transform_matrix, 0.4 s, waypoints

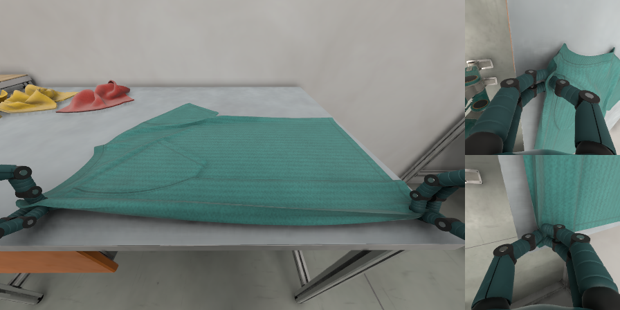R 321 -309 183, 37 1 -93, 93 -1 37, 0, tips 0 -8 144, 12 6 145, -12 5 146. L 319 312 187, 38 0 -93, 93 1 38, 0, tips 0 16 143, 12 1 144, -12 2 144. Base. Head 0 40. Camera 193 0 406, 76 0 -64, 0 -100 0
right matrix: 0.004 0.929 0.370 0.321 1.000 -0.008 0.010 -0.309 0.013 0.370 -0.929 0.183; gripper: 0.000; thumb: 0.000 -0.008 0.144; index: 0.012 0.006 0.145; middle: -0.012 0.005 0.146
left matrix: -0.006 0.926 0.378 0.319 1.000 0.007 0.000 0.312 -0.002 0.378 -0.926 0.187; gripper: 0.000; thumb: 0.000 0.016 0.143; index: 0.012 0.001 0.144; middle: -0.012 0.002 0.144
base: 0.000 0.000 0.000
head: 0.000 0.700

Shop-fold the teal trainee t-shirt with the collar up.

right matrix: 0.004 0.929 0.370 0.320 1.000 -0.008 0.010 -0.309 0.012 0.370 -0.929 0.185; gripper: 0.027; thumb: 0.000 -0.024 0.145; index: 0.012 0.023 0.147; middle: -0.012 0.023 0.146
left matrix: -0.006 0.929 0.370 0.317 1.000 0.007 0.000 0.312 -0.002 0.370 -0.929 0.189; gripper: 0.026; thumb: 0.000 0.023 0.146; index: 0.012 -0.023 0.147; middle: -0.012 -0.023 0.147
head: 0.000 0.699
